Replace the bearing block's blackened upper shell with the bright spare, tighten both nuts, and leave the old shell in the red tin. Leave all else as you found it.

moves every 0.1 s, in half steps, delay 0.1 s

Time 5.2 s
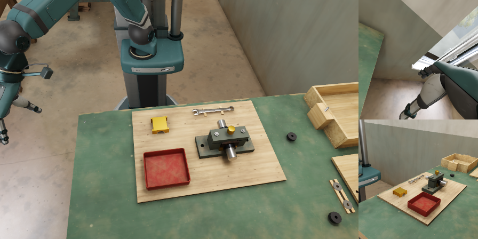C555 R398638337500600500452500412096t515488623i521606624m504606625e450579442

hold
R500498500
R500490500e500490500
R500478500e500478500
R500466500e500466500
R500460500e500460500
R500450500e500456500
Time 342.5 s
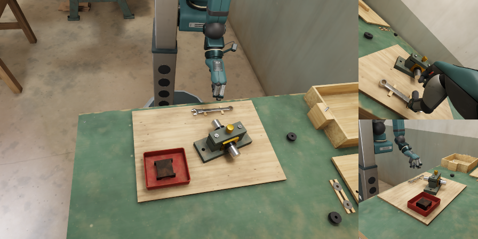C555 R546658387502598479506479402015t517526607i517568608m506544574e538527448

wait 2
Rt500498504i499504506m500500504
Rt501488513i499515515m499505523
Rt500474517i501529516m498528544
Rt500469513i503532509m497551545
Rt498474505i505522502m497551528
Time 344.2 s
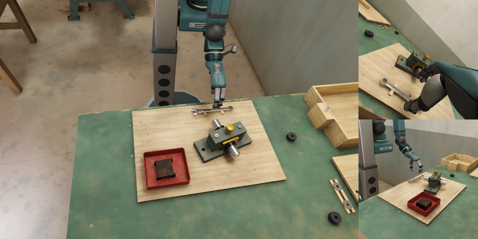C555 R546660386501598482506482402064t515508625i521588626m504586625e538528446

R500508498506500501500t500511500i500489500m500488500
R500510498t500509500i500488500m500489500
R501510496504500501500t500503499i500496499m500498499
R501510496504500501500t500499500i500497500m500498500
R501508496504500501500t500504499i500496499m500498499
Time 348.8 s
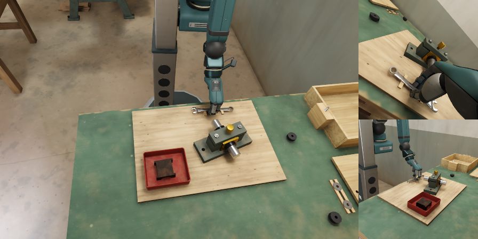C555 R546675384500600500507500400008t515534625i521556625m505557625e539537435

hold
hold
R500498500
R500492500
R500484500
R500474500
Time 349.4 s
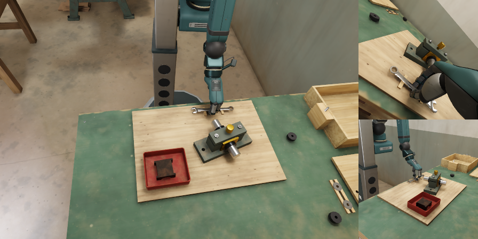C555 R546674384500600500507500400008t515534625i521556625m504557625e539536436

R500458500
R500440500
R500418500
R500404498
R505404479496500499500
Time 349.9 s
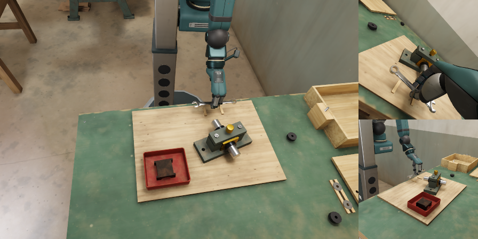C555 R546661384500600500507500400008t515534625i521556625m504557625e538528447

R513416453492498499500
R523444425488496500500
R530470405484494500500
R533486400482494499500
R533490402482496497500
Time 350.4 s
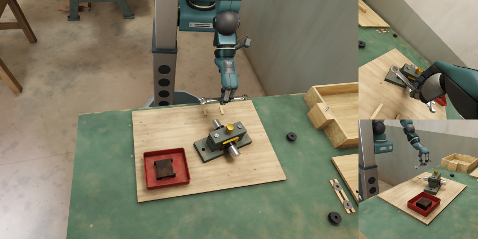C555 R550643370501600492509492401008t515534625i521556625m504557625e538523456

R527490415484496498500
R523492431486498498500
R514496460490498499500m500491496
hold
hold
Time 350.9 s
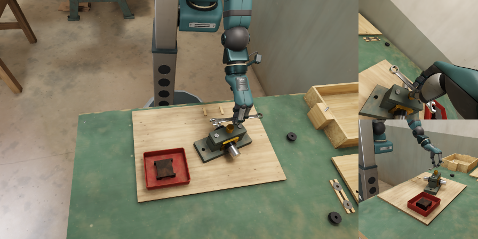C555 R557641350503598480512480403008t515534625i521556625m504557625e541529446

R500500500
hold
R500500500
B507500500
B519500500
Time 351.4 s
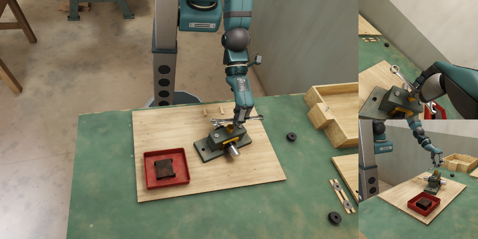C555 R557641350503598479512479403008t515534625i521556625m503556625e541529445

B534500500
B547500500
B557500500
Rt501523492i500487495 B562500500
B563500500
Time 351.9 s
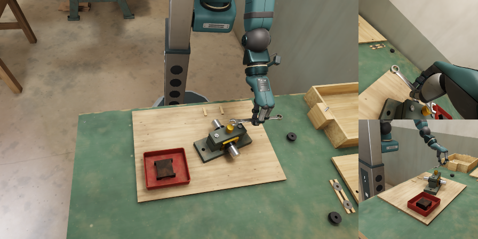C555 R575641350503598479512479403008t515534625i521556625m503556625e559529446

B560500500
B554500500
B543500500
B530500500
B514500500
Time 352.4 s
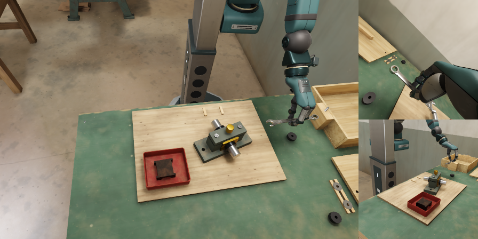C555 R604641351502598479512479403008t515533625i522556625m503556625e588529447

hold
Rm501491495
hold
hold
hold
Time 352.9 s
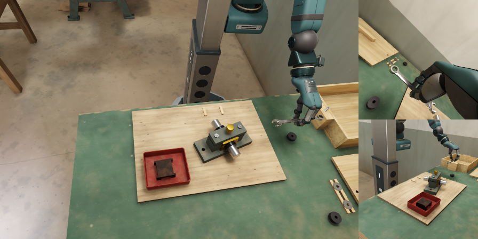C555 R607641351503598479512479403008t515533625i522556625m503556625e592529447

hold
hold
hold
R486500500504504499500
R470502499508508499500
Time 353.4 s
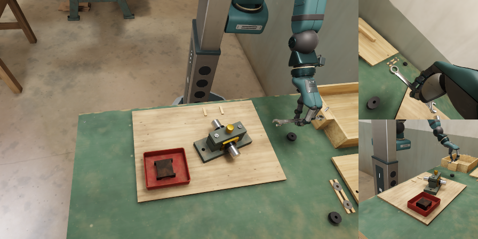C555 R608641351503598479512479403008t515533625i522556625m503556625e592529447

R456504499512512498500
R449506500516514498500
R441508499518514499500
R439510499518516499500
R443514500516514498500
